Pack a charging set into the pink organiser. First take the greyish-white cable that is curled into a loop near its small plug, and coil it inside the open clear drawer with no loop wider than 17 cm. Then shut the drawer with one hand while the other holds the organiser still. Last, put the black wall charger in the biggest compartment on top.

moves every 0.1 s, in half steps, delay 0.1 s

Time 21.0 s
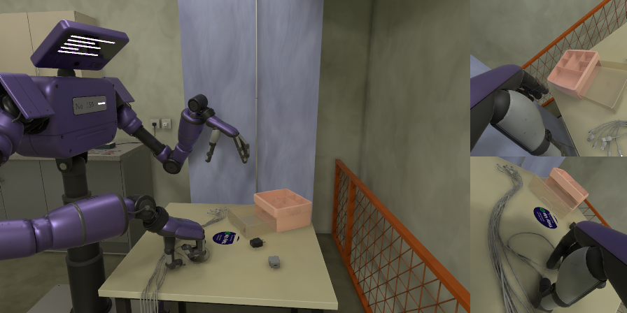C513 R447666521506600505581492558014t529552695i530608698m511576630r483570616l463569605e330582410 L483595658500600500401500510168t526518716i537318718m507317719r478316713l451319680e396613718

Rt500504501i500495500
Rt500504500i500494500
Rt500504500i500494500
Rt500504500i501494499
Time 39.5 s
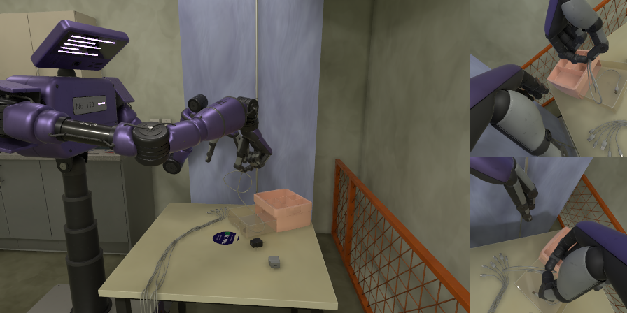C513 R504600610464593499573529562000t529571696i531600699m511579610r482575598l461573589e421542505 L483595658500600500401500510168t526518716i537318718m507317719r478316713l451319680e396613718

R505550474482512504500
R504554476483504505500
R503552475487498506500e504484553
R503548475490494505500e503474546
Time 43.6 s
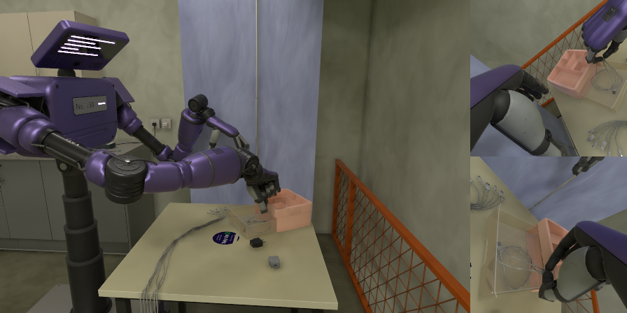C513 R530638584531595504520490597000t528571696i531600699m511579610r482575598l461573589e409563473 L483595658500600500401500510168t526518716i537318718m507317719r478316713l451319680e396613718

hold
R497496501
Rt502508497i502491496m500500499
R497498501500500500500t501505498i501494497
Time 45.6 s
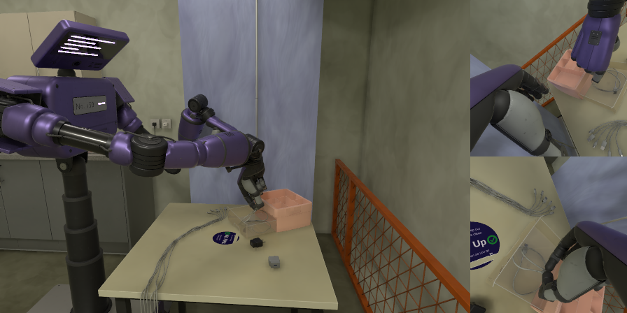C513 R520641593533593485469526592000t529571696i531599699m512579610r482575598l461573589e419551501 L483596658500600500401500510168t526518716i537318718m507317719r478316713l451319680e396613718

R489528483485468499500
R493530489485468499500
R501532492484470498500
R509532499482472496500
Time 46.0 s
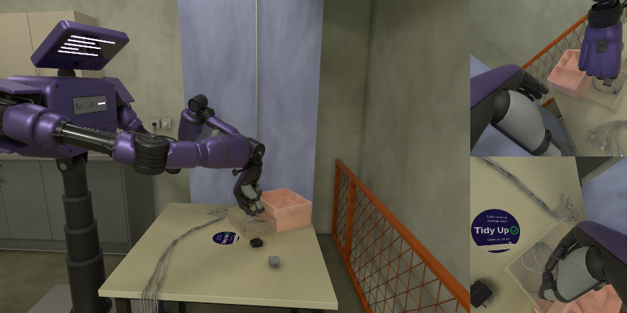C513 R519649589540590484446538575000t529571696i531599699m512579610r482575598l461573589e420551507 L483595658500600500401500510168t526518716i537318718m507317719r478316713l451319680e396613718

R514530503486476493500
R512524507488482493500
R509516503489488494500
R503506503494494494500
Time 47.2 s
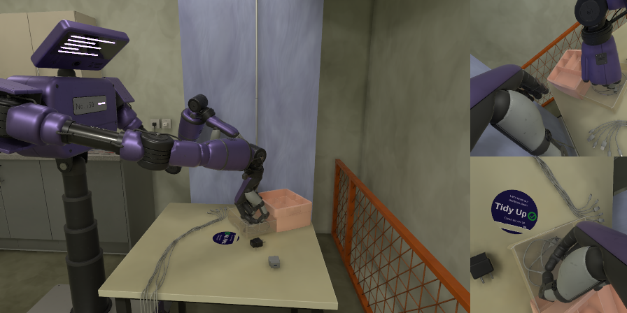C513 R524657590549585482433550556000t528571697i531600699m512579609r482575598l461573589e419552522 L483595658500600500401500510168t526518716i537318718m507317719r478316713l451319680e396613718

Rt502508496i502492496
hold
Rt502506497i501493496l500500501
Rt501499498i500499497m500498506r500497504l502498503
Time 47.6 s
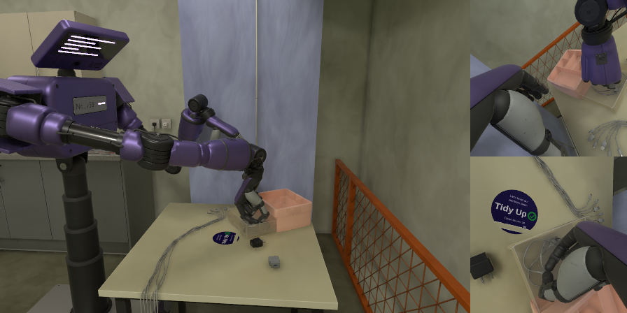C513 R524657590549585482433550556000t528571696i532599699m512579610r482575598l461573589e419552522 L484595658500600500401500510168t526518716i537318718m507317719r478316713l451319680e396613718

Rt501488500i499507498m500496513r500497507l501498505
Rt500483500i498512500m499501513r500497515l501497508
Rt500485501i498511501m499500513r500498513l501498507
Rt500493500l501499504
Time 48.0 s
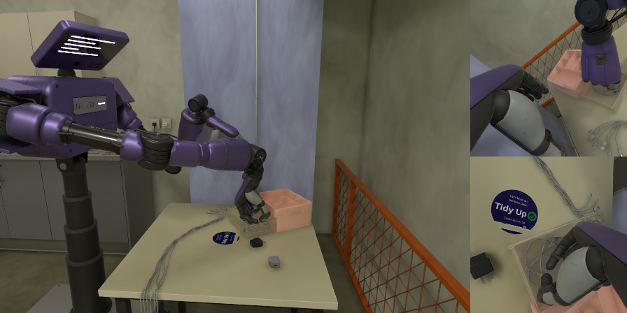C513 R524657590549585482433550556005t529560696i531606697m511576622r482572606l461570595e419552522 L484595658500600500401500510168t526518716i537318718m507317719r478316713l451319680e396613718

Rr500500503l501500503
Rl501500503
Rr500500501l501500503
Rl501500503
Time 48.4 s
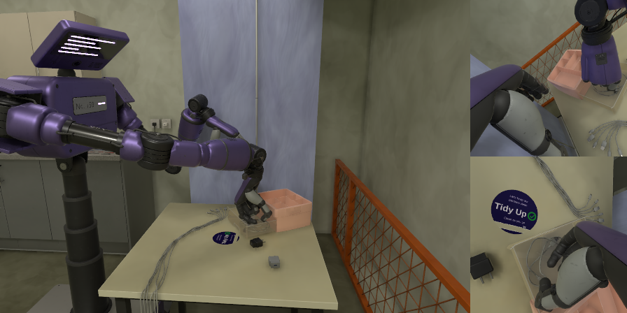C513 R524657590549585482433550556015t529553696i530612698m511576629r482571615l462569601e419552522 L484595658500600500401500510168t526518716i537318718m507317719r478316713l451319680e396613718

hold
Rl501499502
hold
hold
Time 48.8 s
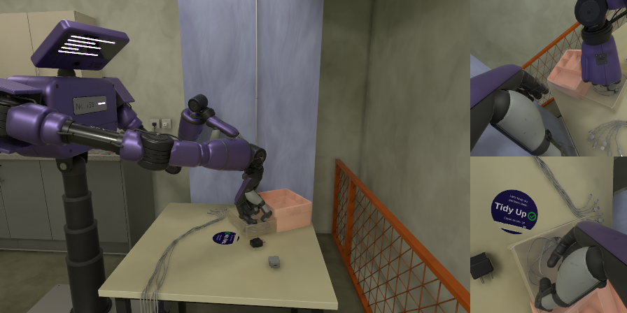C513 R524657590549585482433550556015t529553696i530612698m511576629r482571616l463569604e419552522 L484595658500600500401500510168t526518716i537318718m507317719r478316713l451319680e396613718

hold
hold
hold
hold
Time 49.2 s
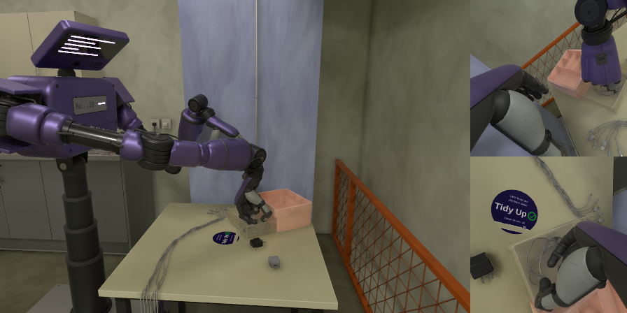C513 R524657590549585482433550556015t529553696i530612698m511576629r482571616l463568604e419552522 L484595658500600500401500510168t526518716i537318718m507317719r478316713l451319680e396613718

R494492498
R494486500
R494478500
R491466501502502501500
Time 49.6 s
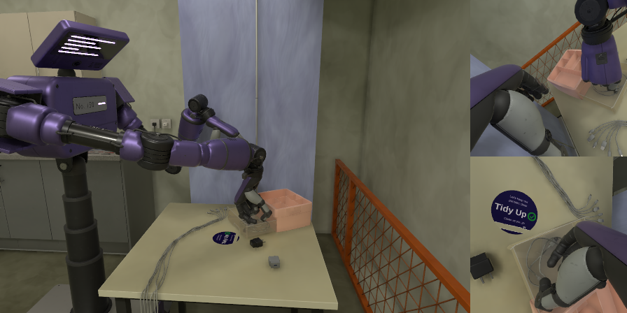C513 R524656590549585482433550556015t529553696i530612698m511576629r482571616l463568604e419552521 L484595658500600500401500510168t526518716i537318718m507317719r478316713l451319680e396613718

R489454500503504503500e504480531
R487442502502508505500e507470534
R484428503505514508500
R480418501508520513500
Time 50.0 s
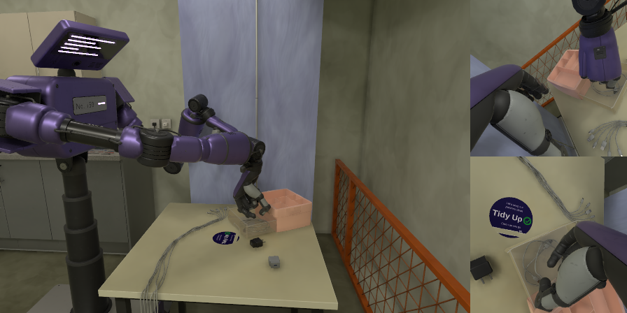C513 R522647590548586482435548558015t529553696i530612698m511576629r482571616l463568604e421547517 L484595658500600500401500510168t526518716i537318718m507317719r478316713l451319680e396613718

R477420498509524516500
R471428498510530514500
R464442493512534515500
R457458491514536514500e498502465
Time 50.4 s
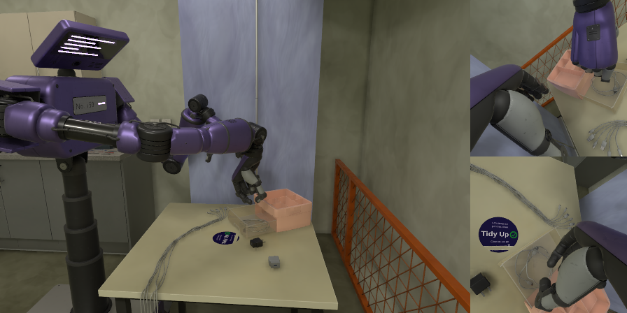C513 R518632591538591481441540570015t529553696i530612698m511576629r482571616l463568604e422541510 L483595658500600500401500510168t526518716i537318718m507317719r478316713l451319680e396613718

R454472486516540514500
R452480485517542512500
R449484484519542513500
R447486483519542513500
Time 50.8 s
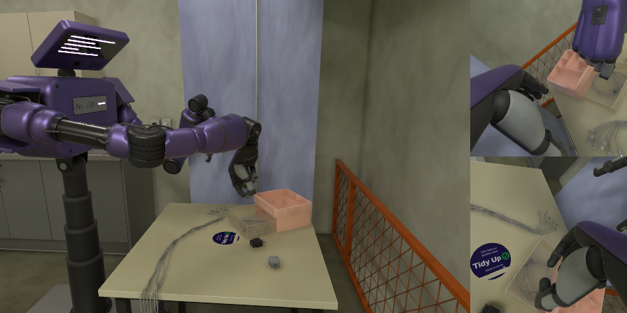C513 R506624588523596482465526590015t529553696i530612698m511576629r482571616l463568604e420543492 L484596658500600500401500510168t526518716i537318718m507317719r478316713l451319680e396613718

R447484481519542513500
R447486481520540516500e471530434
R445488480520540516500
R445492480519540513500
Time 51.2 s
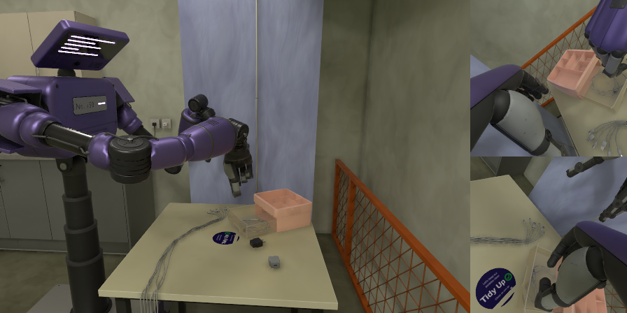C513 R496621585513598488492513599015t529553696i530612698m511576629r482571616l463568604e413548471 L484595658500600500401500510168t526518716i537318718m507317719r478316713l451319680e396613718

R443498481518540509500
R438506482518540504500
R432516482517540500500
R428528482516540497500
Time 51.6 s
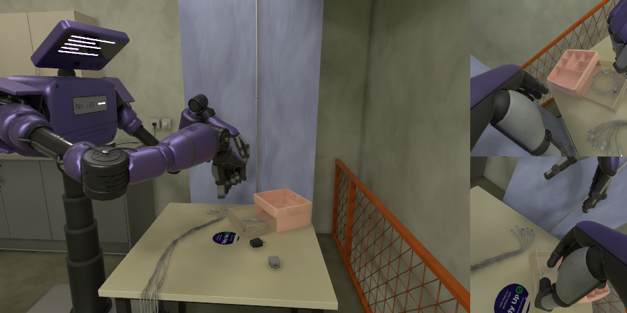C513 R482620582505600500527498596015t529553696i530612698m511576629r482571616l463568604e401553451 L484596658499600500401500510168t526518716i537318718m507317719r478316713l451319680e396613718

R424536485515540495500
R426538488513536492500
R427536491512534491500
R429538489509532493500
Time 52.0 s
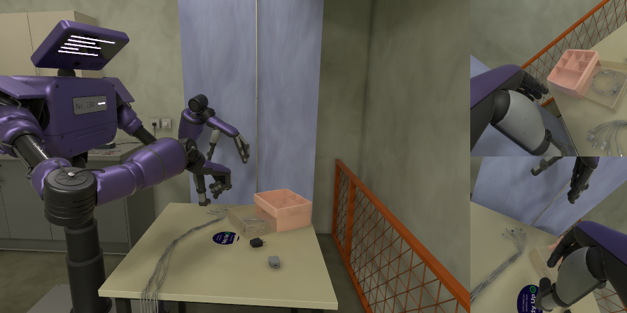C513 R467626579513599510556484581015t529553696i530612698m511576629r482571616l463568604e385565435 L484596658499600500401499510168t526518716i537318718m507317719r478316713l451319680e396613718

R431538490509532493500e443566488
R432538493509532493500e450550491
R432538493507532492500e461542496
R434538493507532492500e466544505
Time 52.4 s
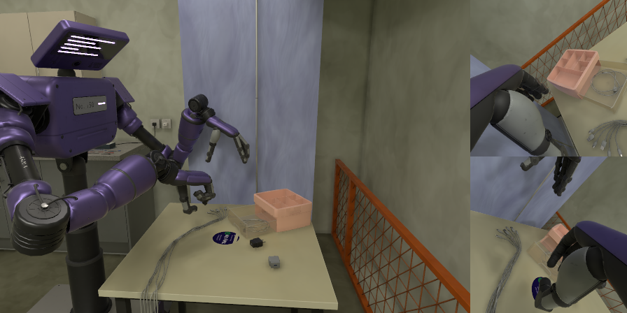C513 R454632576524596516575472560015t529553696i530612698m511576629r482571616l463568604e368580429 L484596658499600500401499510168t526518716i537318718m507317719r478316713l451319680e396613718

R440534495505528493500e467554516
R452528498502522494500
R468520499501516498500e477546523
R481514500498508499500e489530519
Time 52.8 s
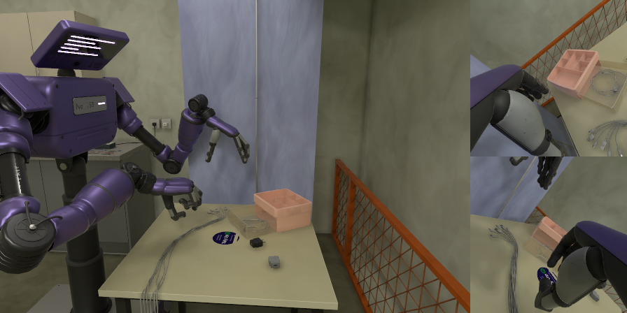C513 R442638575534592517584462539015t529553696i530612698m511576629r482571616l463568604e356593430 L483595658500600500401500510168t526518716i537318718m507317719r478316713l451319680e396613718

Re504510512
R496504501497500503500
hold
hold
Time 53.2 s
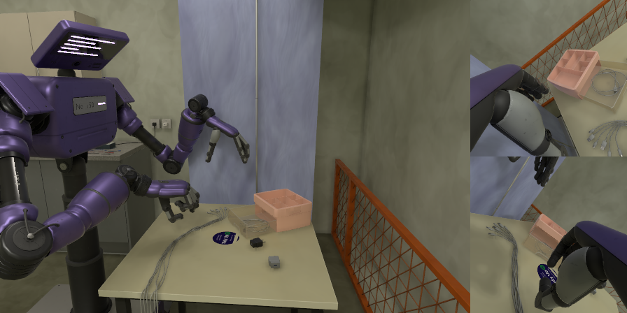C513 R440640574535592516585462536015t529553696i530612698m511576629r482571616l463568604e353598432 L484595658500600500401500510168t526518716i537318718m507317719r478316713l451319680e396613718

hold
Li497500500m500522499r500509501l500501500
Li494500500m500568482r500548497l502526510
Li492500499m502596441r502602459l509579502
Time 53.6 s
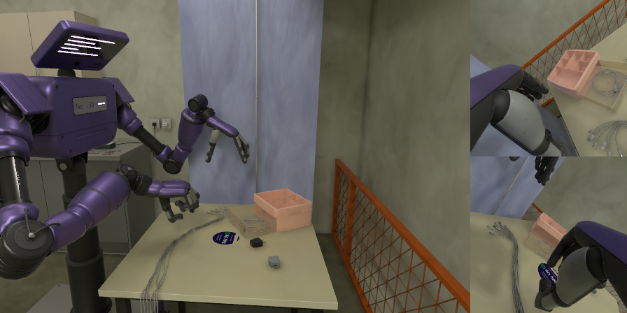C513 R440640574534593515585462536015t529553696i530612698m511576629r482571616l463568604e354597432 L483595658500600500401500510168t526518716i537318718m507318719r478316713l451319680e396613718

Li493500499m504573418r504596415l513606459
Lm503531437r510548417l511575419
Lr503508457l507524430
Lm500501493r499501490l501499472
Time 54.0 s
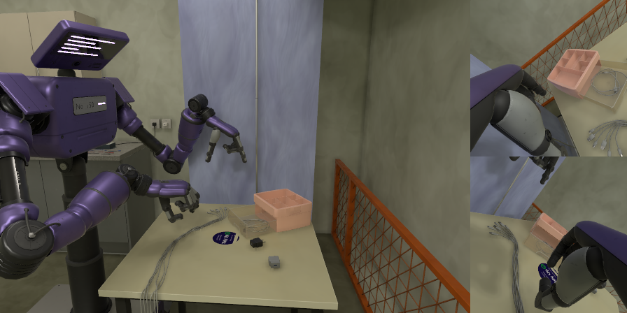C513 R440640574534593515585463536015t529553696i530612698m511576629r482571616l463568604e354597432 L483595658500600500400500510122t526519716i527318717m510423637r483430632l462434639e397613718

Lm500500498r499501493l502499492
Lt500495501i500513502r499500493l501499495
Lt500488501i500519502l500499496
Lt500488501i500516501
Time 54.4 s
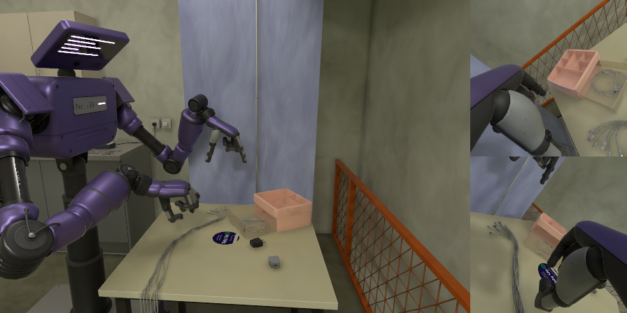C513 R440640574534593515585463536015t529553696i530612698m511576629r482571616l463568604e354597432 L484595658500600500401500510118t526517717i527323718m511424630r483430617l463433606e396613718

Lt500487500i500512500
Lt500487500i500512500
Lt500487500i500512500
Lt500487500i500512500
